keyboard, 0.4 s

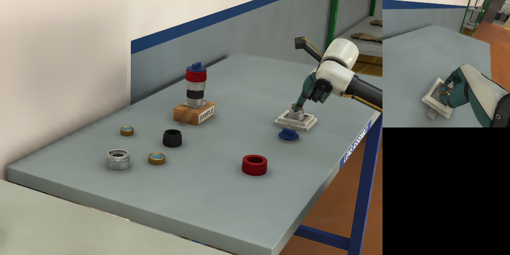R 313 521 1535, -41 90 14, 31 0 95, 12, tips 15 29 124, 15 66 125, 7 45 63, -10 42 56, -22 42 51. Base. Camera 575, 2 36 93, 100 -4 0

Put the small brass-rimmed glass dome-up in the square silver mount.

> z8 thumb -1 -18 3 index -2 17 3 middle 0 -1 2
